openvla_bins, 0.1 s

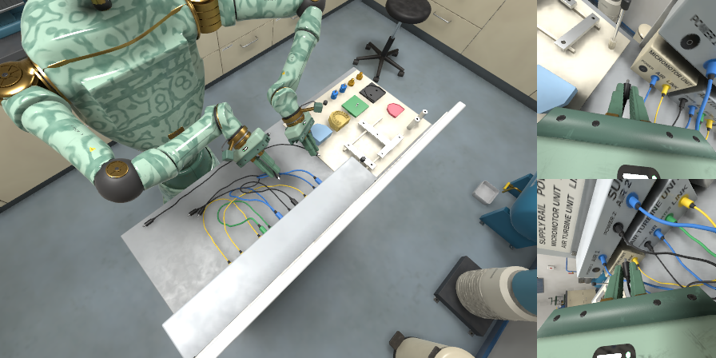R 14 -23 755, 69 67 28, -70 53 47, 13. L 152 -96 875, 54 72 44, -45 69 -57, 12. Base. Camera 855, 4 -42 -91

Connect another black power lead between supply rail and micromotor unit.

146 124 129 132 128 114 0 134 135 127 126 132 140 0 128 128 128
